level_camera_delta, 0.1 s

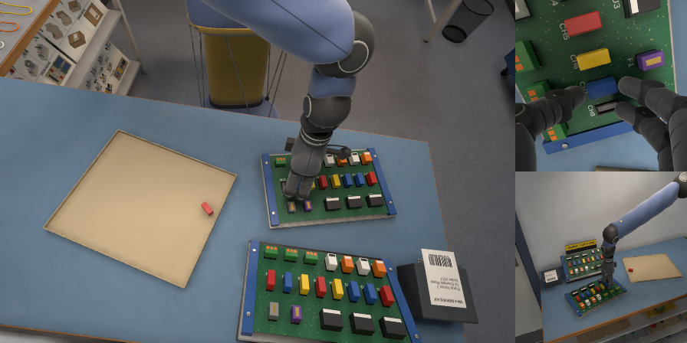R 151 603 269, 1 100 -9, -21 -8 -97, 34, tips 0 -29 176, 15 28 178, -15 27 178. Camera 657, 8 90 43, 100 -9 0

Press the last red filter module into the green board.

R500498500500500500499t500500500i500501500m500500500
